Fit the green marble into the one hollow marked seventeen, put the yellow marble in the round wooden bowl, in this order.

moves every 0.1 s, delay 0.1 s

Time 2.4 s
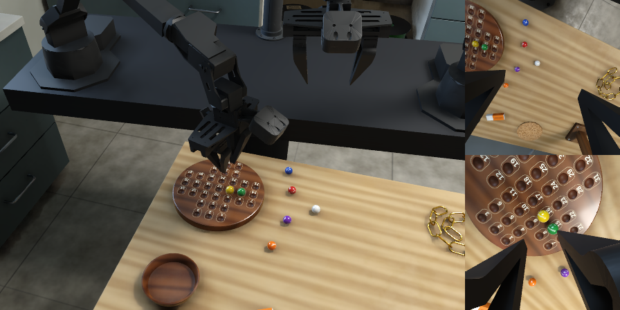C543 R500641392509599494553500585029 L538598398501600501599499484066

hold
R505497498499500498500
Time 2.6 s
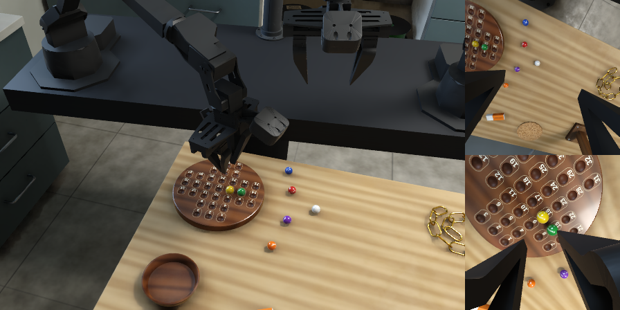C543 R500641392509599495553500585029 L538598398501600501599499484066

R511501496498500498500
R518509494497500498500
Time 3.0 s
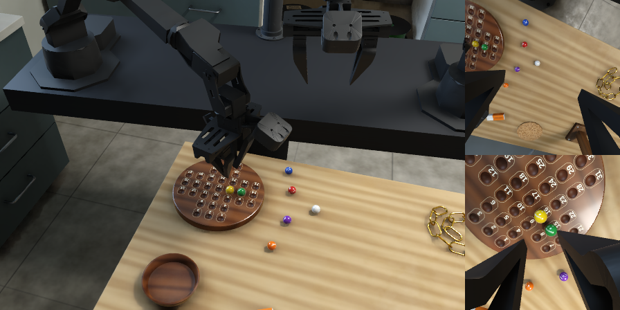C543 R502644392509599495553500585029 L538598398501600501599499484066

R519521496
R512519498498499500500
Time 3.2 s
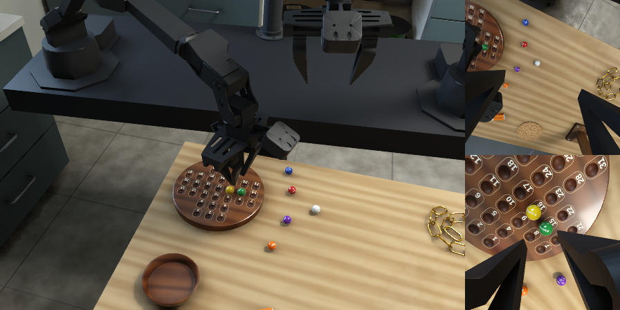C543 R505649391508600494552501585029 L538598398501600501599499484066

R506516499499500500500
R504511499
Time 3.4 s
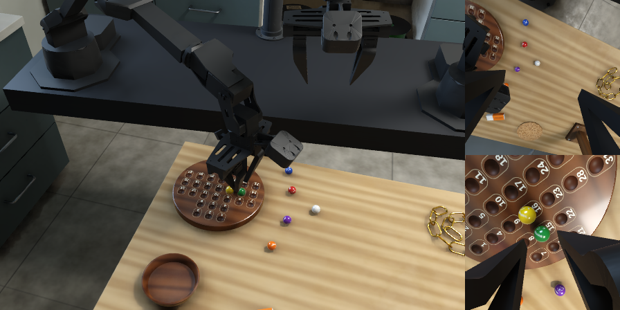C543 R506654391507600495552501585029 L538598398501600501599499484066

R503506498
R503502498
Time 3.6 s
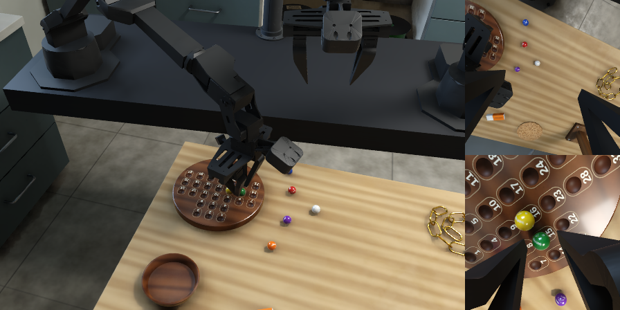C543 R506656391507600495552501585029 L538598398501600501599499484066

hold
R502498499
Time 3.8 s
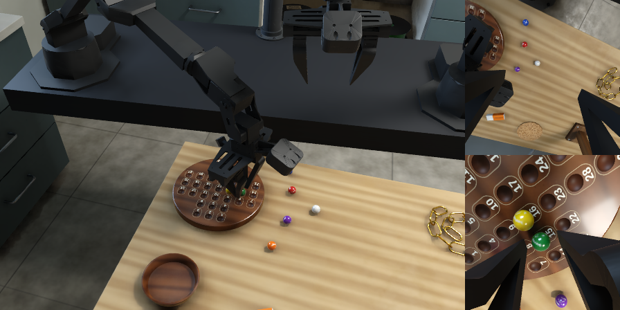C543 R506657391507600494552501585029 L538598398501600501599499484066

hold
R502496499499500499492
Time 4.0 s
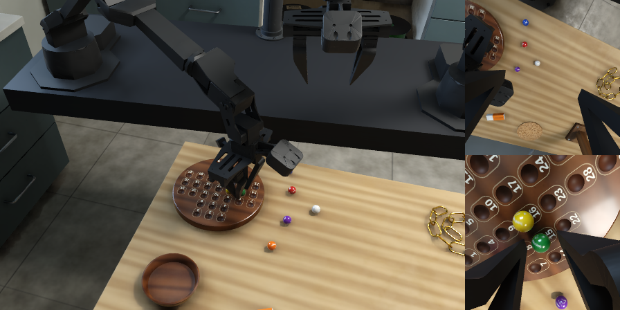C543 R506657391507600494552501585029 L538598398501600501599499484066

R503489497498500498500
R506479494497500497479
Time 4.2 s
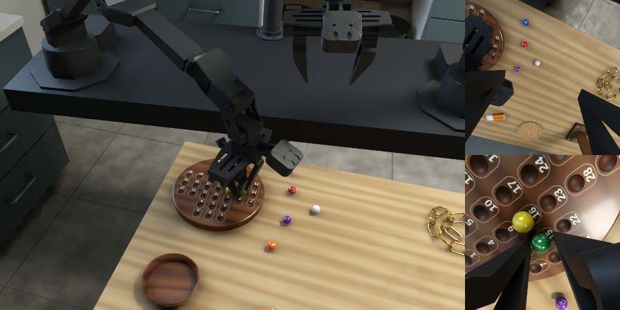C543 R506657391507600494552501585021 L538598398501600501599499484066

R506475493497500496500
R507475493
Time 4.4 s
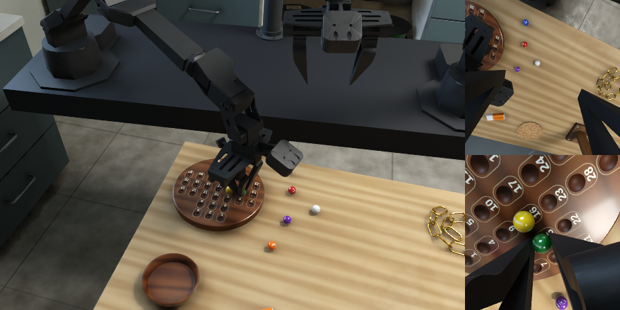C543 R506657391507600494552501585014 L538598398501600501599499484066

R507470494496500496500
R507461494496500495500
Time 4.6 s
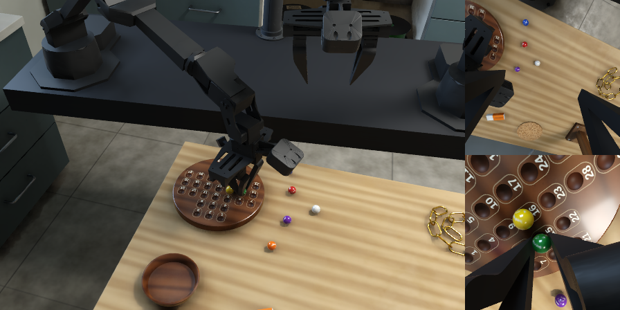C543 R507657391507600494552501585014 L538598398501600501599499484066

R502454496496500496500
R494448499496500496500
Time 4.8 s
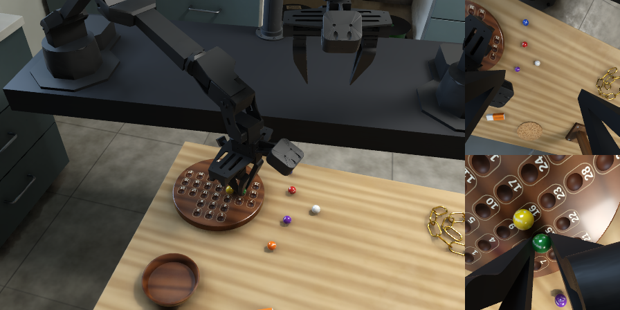C543 R506656391507600495552501585014 L538598398501600501599499484066

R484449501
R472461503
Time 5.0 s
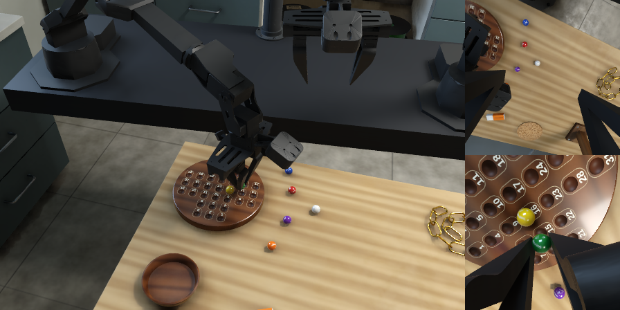C543 R505652392507600495552501585014 L538598398501600501599499484066

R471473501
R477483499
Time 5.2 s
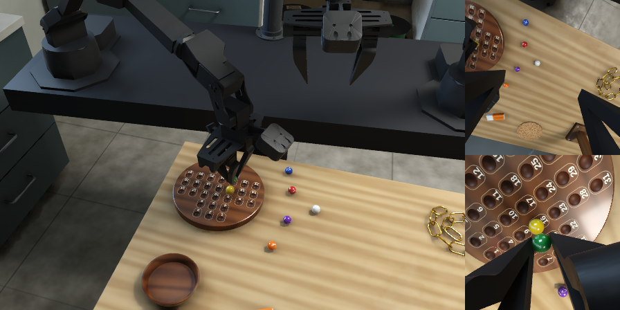C543 R501650393507600495552501586015 L538598398501600501599499484066

R486494499497500497500
R492504499499500498500
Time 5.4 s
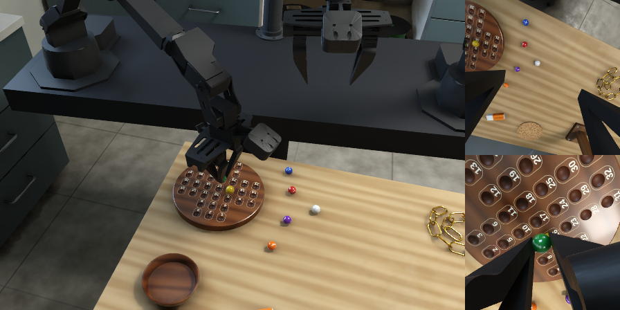C543 R496651394507600495552501585014 L538598398501600501599499484066

R497504499
R499500498499500498500
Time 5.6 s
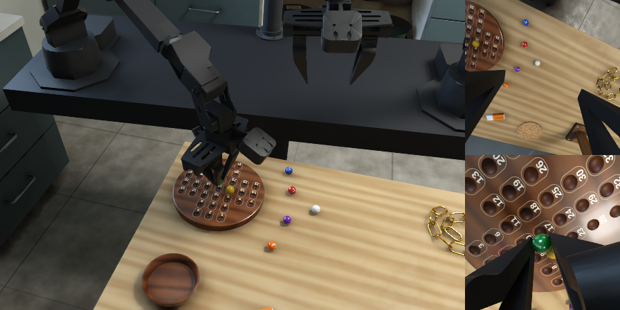C543 R495654394507600495552501586014 L538598398501600501599499484066

hold
hold
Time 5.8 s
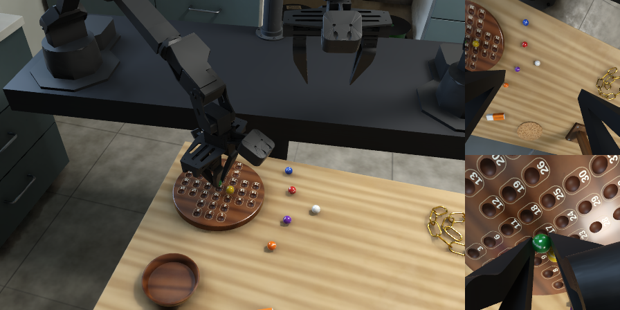C543 R495654394508600495552501586014 L538598398501600501599499484066

R500496498
R501499499
R502502499
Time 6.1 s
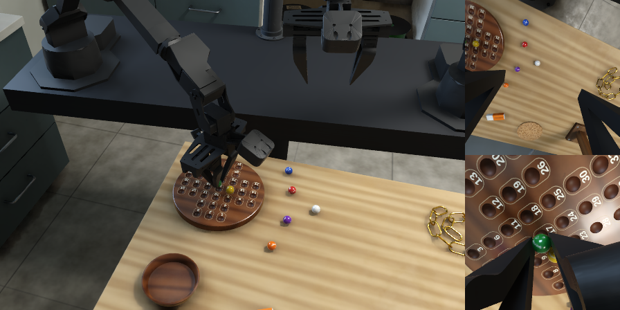C543 R495655394508600495552501586014 L538598398501600501599499484066

R502504499
R502505499
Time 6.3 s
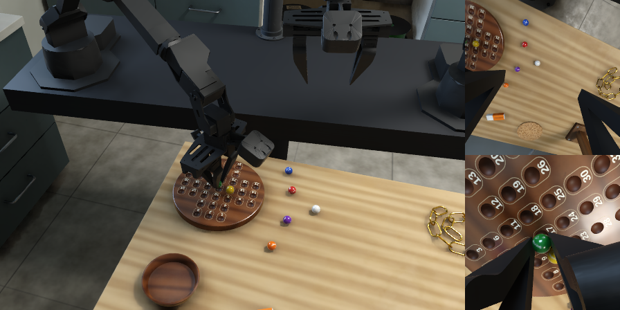C543 R495655394508600494552501586014 L538598398501600501599499484066

R502503499
hold
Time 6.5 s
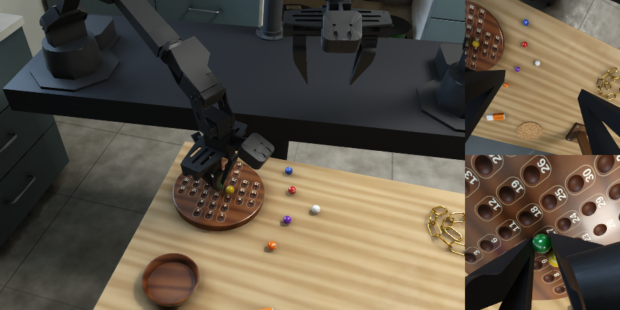C543 R495657394508600494552501586014 L538598398501600501599499484066

hold
hold
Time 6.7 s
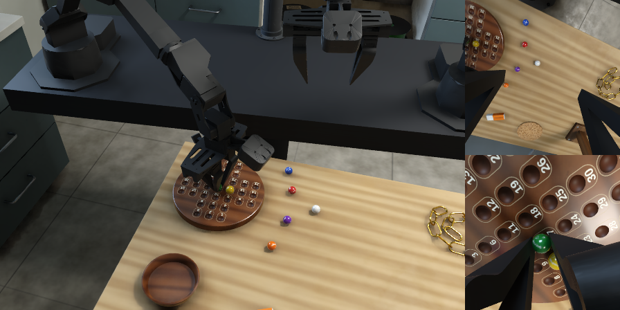C543 R495657394508600495552501586014 L538598398501600501599499484066

R504488496498500498500
R505480494497500497514
R506478493
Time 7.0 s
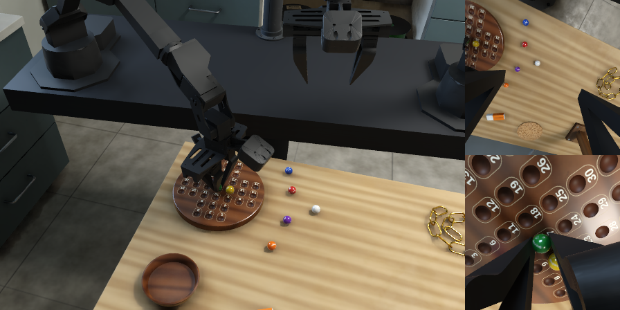C543 R495657394508600495552501586014 L538598398501600501599499484066

hold
R506479493496500496500
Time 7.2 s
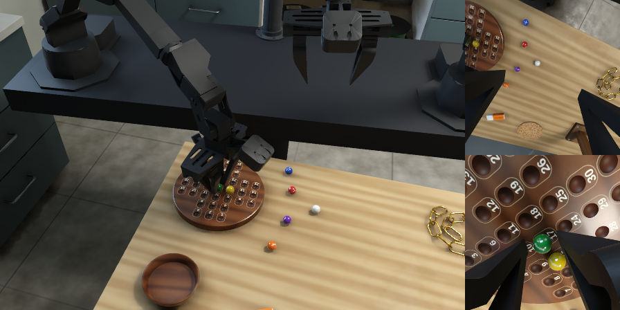C543 R495657394508600495552501586028 L538598398501600501599499484066

R506479494
R507471493
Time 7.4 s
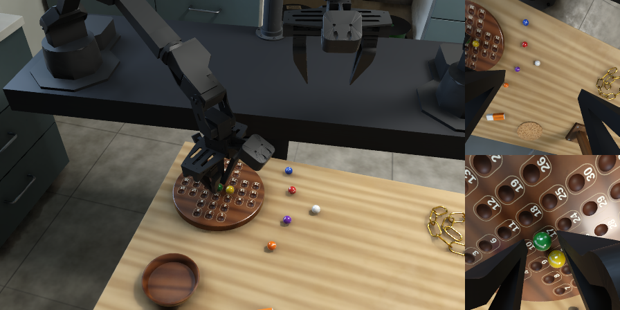C543 R495657394508600495552501586028 L538598398501600501599499484066

R508464493
R513465493497500498500
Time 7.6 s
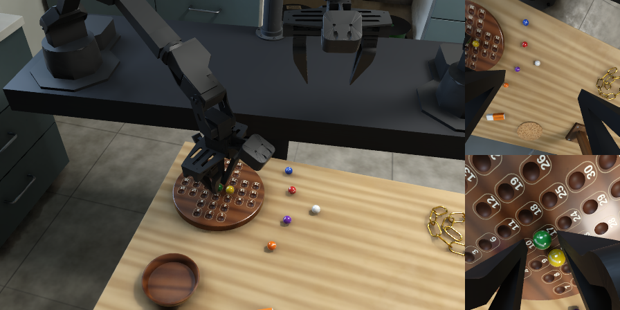C543 R495657393508600494552501586028 L538598398501600501599499484066

R518470492498500499500
R522481493
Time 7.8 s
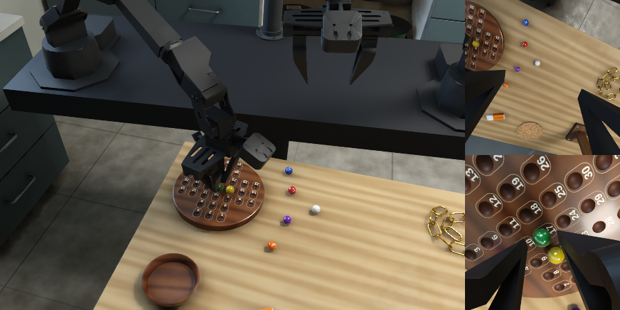C543 R495655393507600495552501586028 L538598398501600501599499484066

R521498494
R516508495498500499500
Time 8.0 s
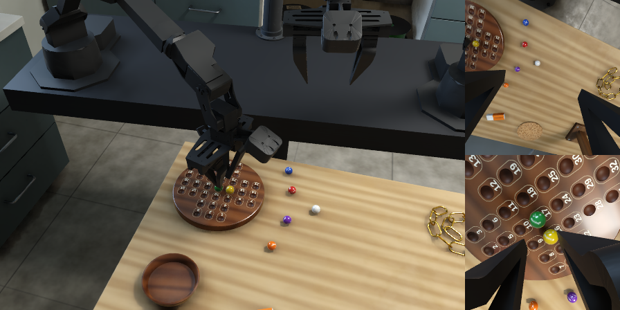C543 R498651392508600494552501585028 L538598398501600501599499484066

R511508495
R506507497498500499500
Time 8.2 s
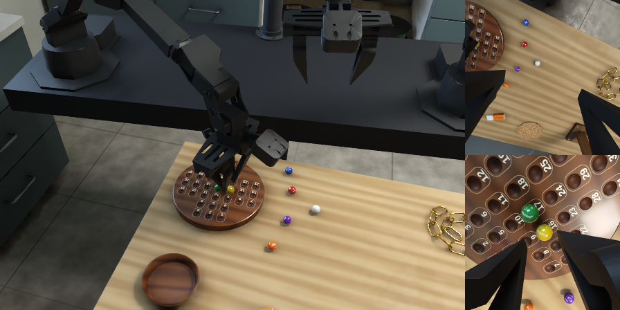C543 R501653392507600494552501586028 L538598398501600501599499484066

R503505499499500499500
R502502500
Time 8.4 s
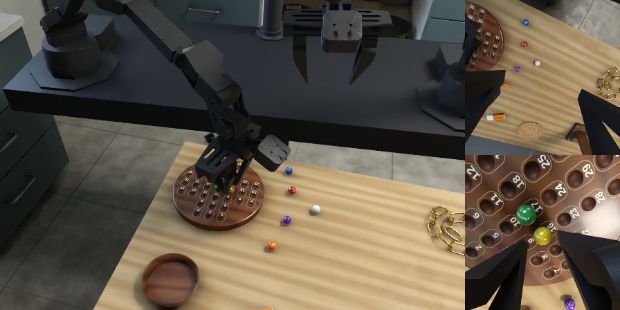C543 R501656392507600494552501585028 L538598398501600501599499484066

hold
R502498501
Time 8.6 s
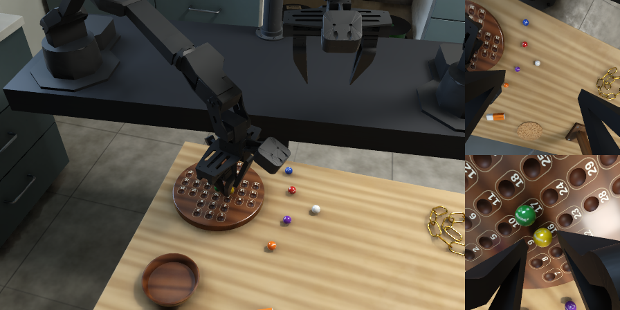C543 R501657392507600494552502585028 L538598398501600501599499484066

hold
R503495500499500499492
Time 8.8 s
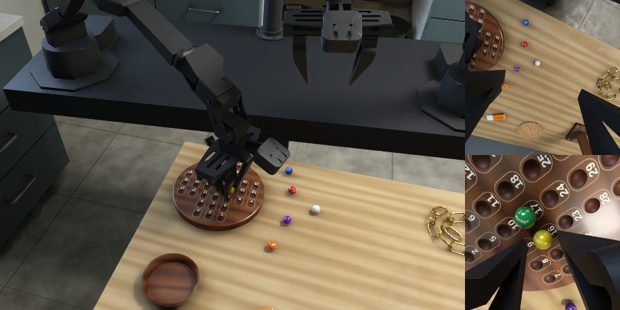C543 R501657392507600494552502585028 L538598398501600501599499484066

R504486497498500498500
R506478495497500497479
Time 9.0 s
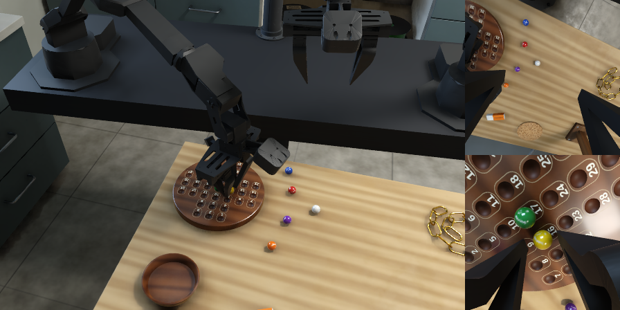C543 R501657392507600494552502585021 L538598398501600501599499484066

R507476494496500496500
R507474494
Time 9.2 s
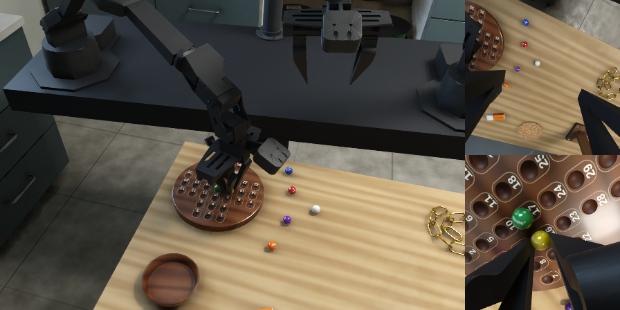C543 R501657392507600494552502586014 L538598398501600501599499484066

R507467494495501495500
R506458494493503494500
R501445487491506492500
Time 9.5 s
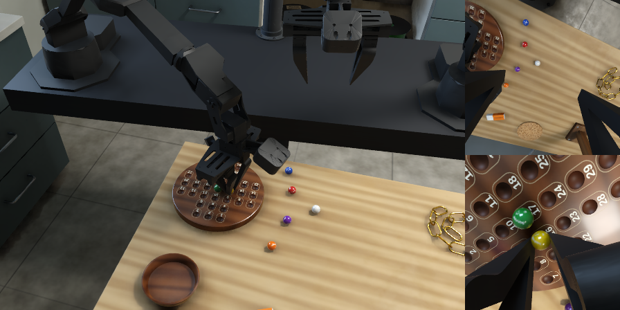C543 R501657392507600494552502585014 L538598398501600501599499484066

R494436478489508490500
R486439460487509489500
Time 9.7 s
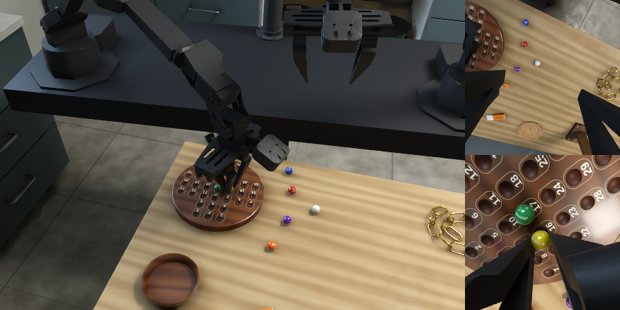C543 R501654391508599492554503584014 L538598398501600501599499484066

R478449443486509489500
R471467435488510490500
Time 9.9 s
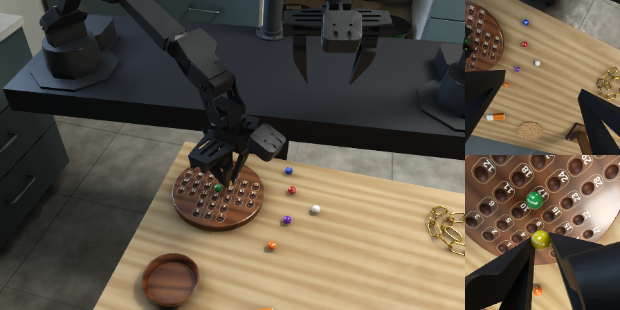C543 R500648388511599487558504582014 L538598398501600501599499484066

R469480433489510491500
R470486433489510491500
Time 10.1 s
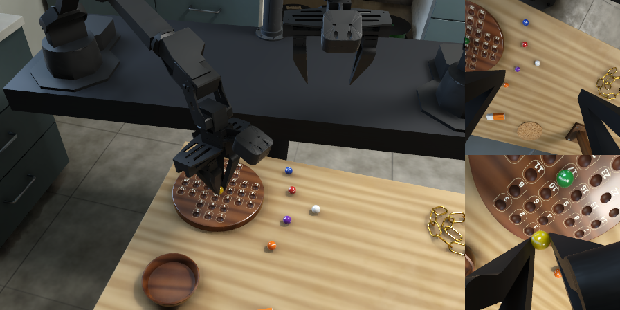C543 R495645379514597482562506578014 L538598398501600501599499484066

R471493435490510492500
R472492436490509492500
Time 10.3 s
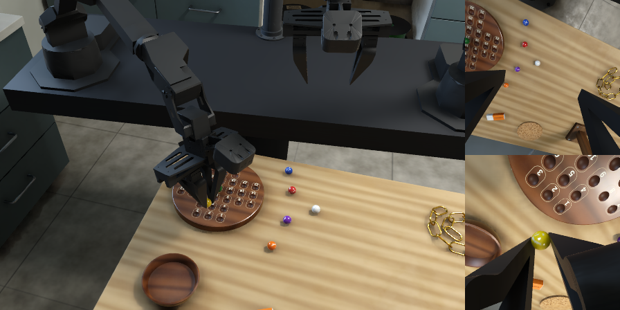C543 R490643369517596476566507575014 L538598398501600501599499484066

R473491437490509492500
R476496443490508492500
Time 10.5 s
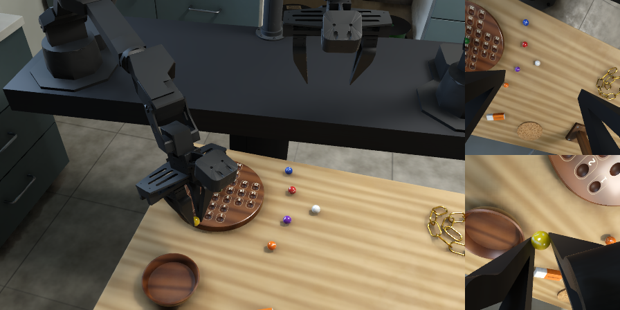C543 R485644360519594471570507571014 L538598398501600501599499484066

R480503451492507493500
R487509464
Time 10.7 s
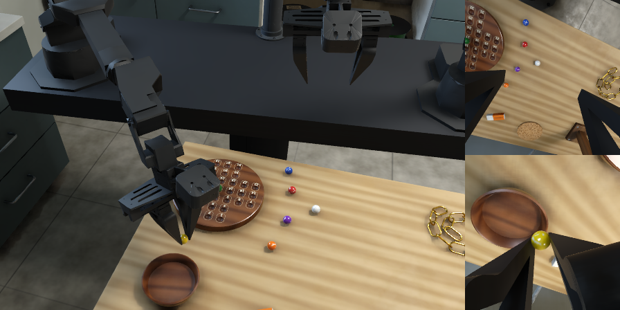C543 R481644352521592467573508567014 L538598398501600501599499484066

R494510477
R499505486496501498500
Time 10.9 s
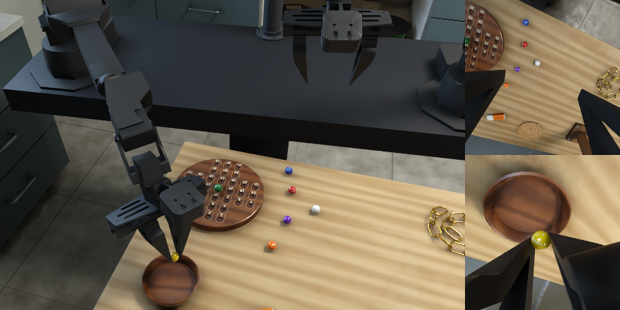C543 R478647346522591464576507565014 L538598398501600501599499484066

hold
hold
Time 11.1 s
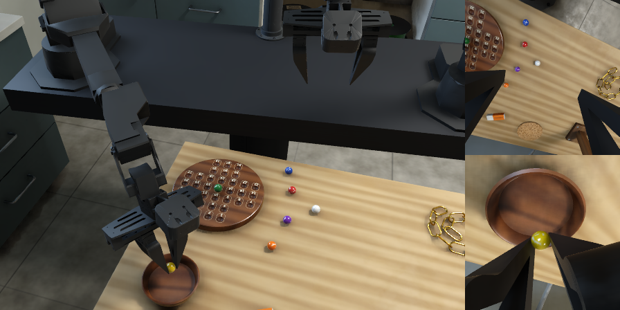C543 R478651344522591464576507564014 L538598398501600501599499484066

hold
R501501497498500499500
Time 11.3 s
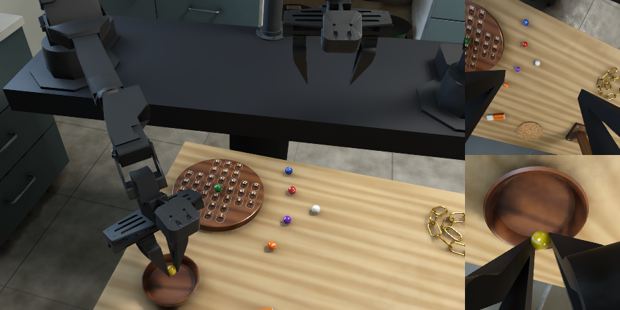C543 R478651343522590463576508564014 L538598398501600501599499484066

R500510500499500499500
R500517501
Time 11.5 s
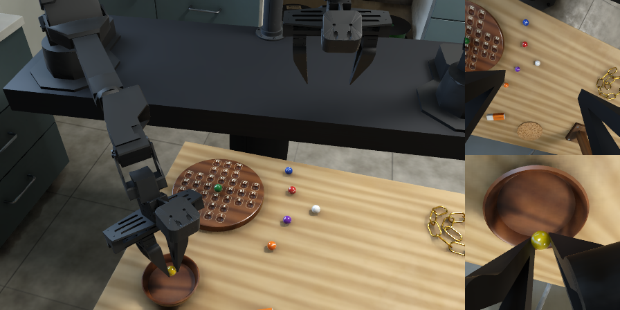C543 R478651343522590462576508564014 L538598398501600501599499484066

R500517501
R501512499
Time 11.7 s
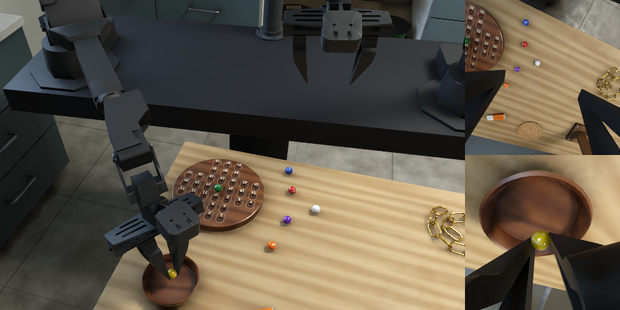C543 R478655344523590463576508564014 L538598398501600501599499484066

R501507497
R501502497
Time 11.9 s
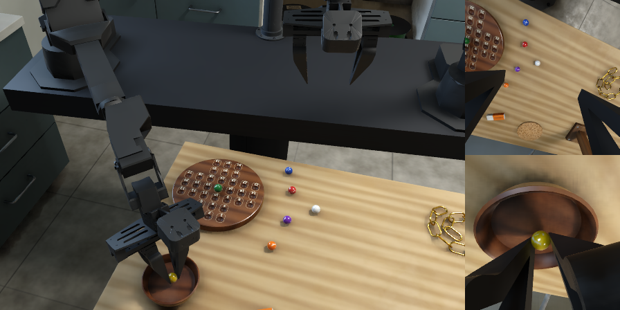C543 R478658344522590463576507564014 L538598398501600501599499484066

hold
hold
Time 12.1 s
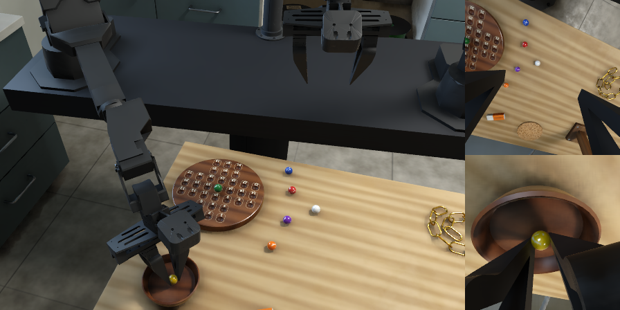C543 R478658344523590463576507564014 L538598398501600501599499484066

R502486496497500499500
R504474495496500498510
R504472495496500498506
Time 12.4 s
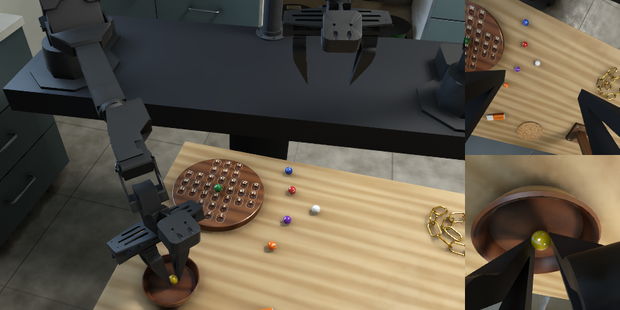C543 R478658344523590463576507564014 L538598398501600501599499484066

R504471495
hold
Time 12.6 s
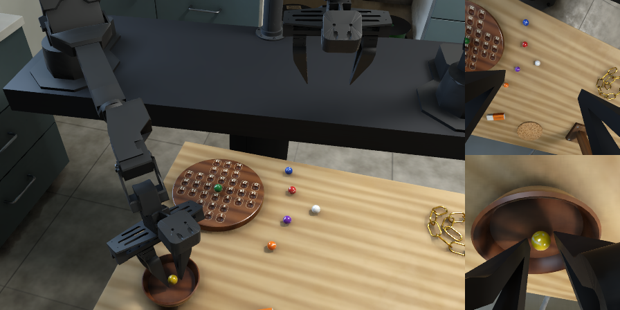C543 R478658344523590463576507564020 L538598398501600501599499484066

R504469494
R504460492494500497500
R504448491494500497515
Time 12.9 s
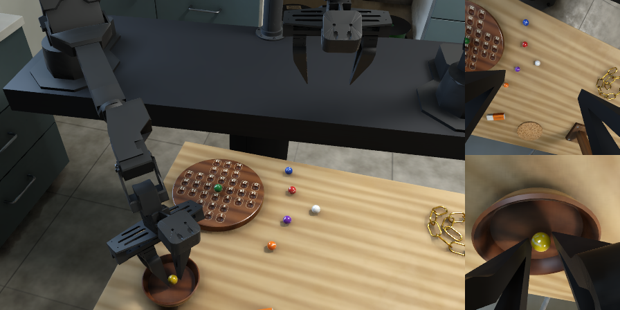C543 R478659344522590463576507564020 L538598398501600501599499484066

R503434492
R500422494493500497516
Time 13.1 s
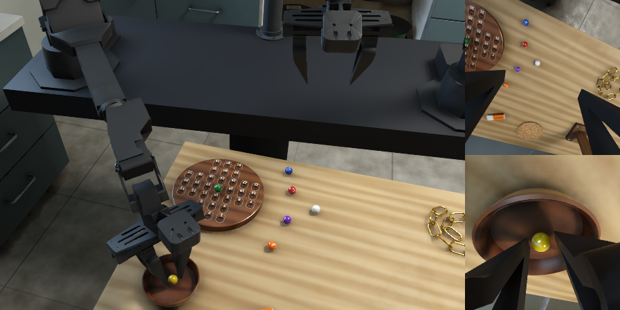C543 R477658344522590463576507564034 L538598398501600501599499484066

R496414499493500497500
R492414506494501497516
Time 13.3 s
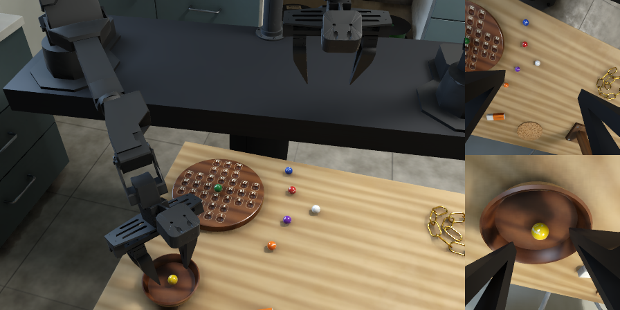C543 R477653345522591464576507564050 L538598398501600501599499484066

R489421511
R490431512
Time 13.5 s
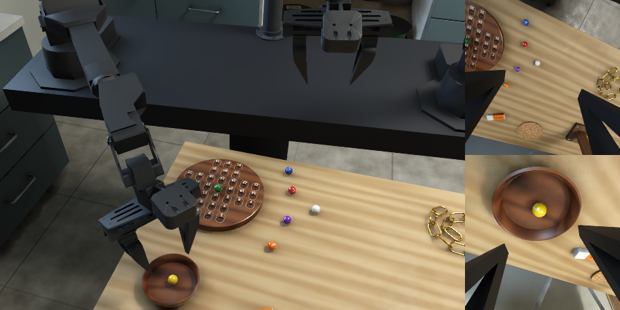C543 R477644345523590463576508564066 L538598398501600501599499484066

R493444508
hold
